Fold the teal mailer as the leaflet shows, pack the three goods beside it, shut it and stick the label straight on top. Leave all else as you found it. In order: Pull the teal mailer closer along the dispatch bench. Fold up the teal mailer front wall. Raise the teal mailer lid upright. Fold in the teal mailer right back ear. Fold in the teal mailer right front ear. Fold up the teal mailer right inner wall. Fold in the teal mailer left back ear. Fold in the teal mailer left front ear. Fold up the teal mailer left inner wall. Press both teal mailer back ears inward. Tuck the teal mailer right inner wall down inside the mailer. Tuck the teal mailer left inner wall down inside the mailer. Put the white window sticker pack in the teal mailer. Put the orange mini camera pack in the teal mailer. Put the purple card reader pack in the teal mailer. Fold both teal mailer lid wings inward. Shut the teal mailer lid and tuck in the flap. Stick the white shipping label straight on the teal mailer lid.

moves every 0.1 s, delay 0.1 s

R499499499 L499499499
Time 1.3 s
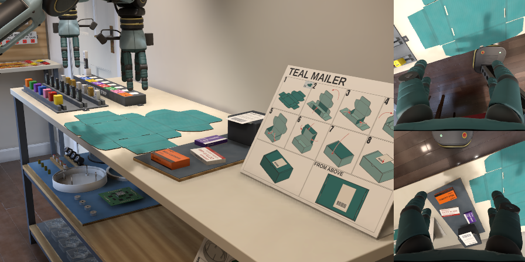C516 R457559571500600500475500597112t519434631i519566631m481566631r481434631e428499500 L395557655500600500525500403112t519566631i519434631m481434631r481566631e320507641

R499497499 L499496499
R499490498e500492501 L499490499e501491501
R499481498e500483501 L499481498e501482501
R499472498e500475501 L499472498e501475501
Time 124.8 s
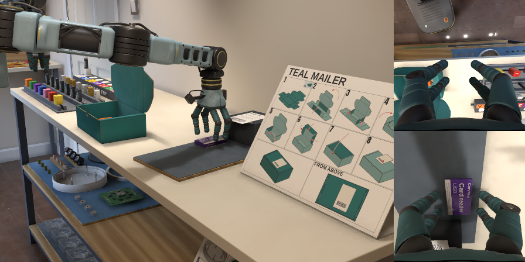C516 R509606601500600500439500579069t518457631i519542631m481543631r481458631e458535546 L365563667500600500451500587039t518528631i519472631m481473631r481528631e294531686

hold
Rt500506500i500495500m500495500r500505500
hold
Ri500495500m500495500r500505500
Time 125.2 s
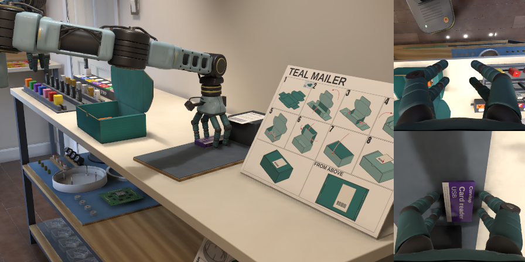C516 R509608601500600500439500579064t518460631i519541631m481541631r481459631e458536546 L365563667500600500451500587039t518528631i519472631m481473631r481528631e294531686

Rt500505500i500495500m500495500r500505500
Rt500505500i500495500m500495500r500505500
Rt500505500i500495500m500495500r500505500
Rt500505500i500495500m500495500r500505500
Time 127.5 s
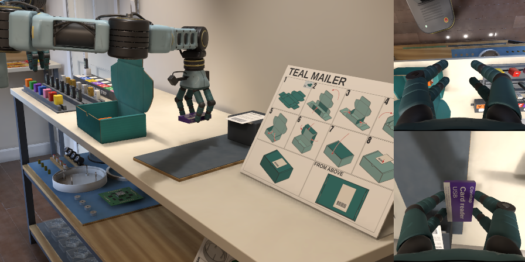C516 R492588599501600500429501570046t518470631i519532631m481532631r481469631e459527530 L365563667500600500451500587039t518528631i519472631m481473631r481528631e294531686

R432496493499472501500
R430499493499471501500
R430500494500470501500
R431500497500470502500
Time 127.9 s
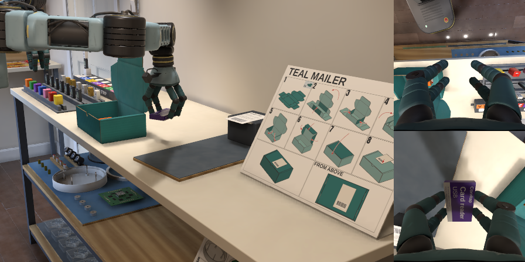C516 R469587598502600500410501543046t518470631i519532631m481532631r481469631e458526522 L365563667500600500451500587039t518528631i519472631m481473631r481528631e294531686

R437500507500470502500
R443500519499471501500
R451500535499471501500e505501543
R457501548499471501500e503502557
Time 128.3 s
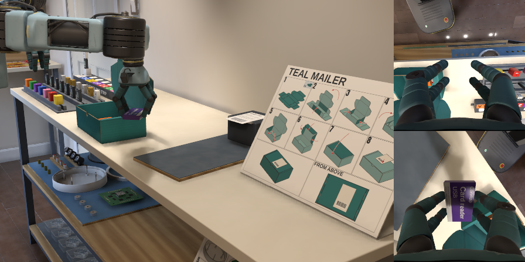C516 R450587603501600500400501510046t518470631i519532631m481532631r481469631e459527527 L365563667500600500451500587039t518528631i519472631m481473631r481528631e294531686

R461501555500471501500e499502564
R463501558501471501500e494502566
R463501558501470500500
R464501557501471500500
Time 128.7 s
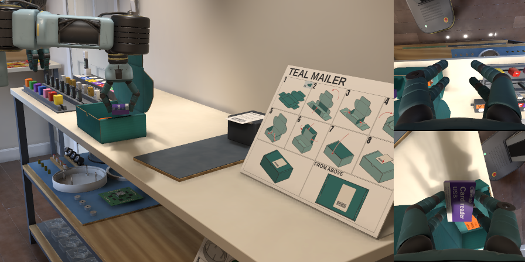C516 R437588622500600499403500475046t518470631i519532631m481532631r481469631e458527549 L365564667500600500451500587039t518528631i519472631m481473631r481528631e294531686

R467506553501475500500
R472514547501479500500
R480527535501486500500
R488536523502492500500
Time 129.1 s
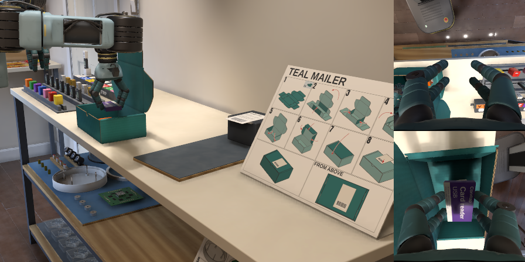C516 R427592639500600499413499450046t518470631i519532631m481532631r481469631e451529567 L364564667500600500451500587039t518528631i519472631m481473631r481528631e294531686

R495534511
R499525504
R500513500
hold
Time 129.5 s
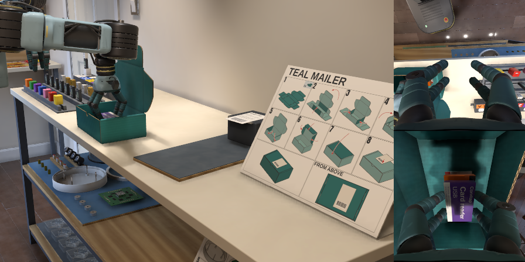C516 R426601643500600500415500448046t518470631i519532631m481532631r481469631e449534570 L364563667500600500451500587039t518528631i519472631m481473631r481528631e294531686

R500501499
hold
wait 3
R501500497
hold
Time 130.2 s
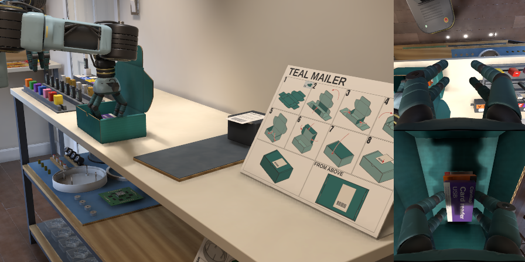C516 R426602643500600500414500448046t518470631i519532631m481532631r481469631e449534570 L364564667500600500451500587039t518528631i519472631m481473631r481528631e294531686

hold
hold
hold
Rt500505499i500492499m500493499r500507499 L510497504500507499500t500498500i500503500m500503500r500497500e508497502
R500497499t500499500i500499500m500500501r500499500 L520494510500514498500t500493499i500511498m500511498r500489498e516494503
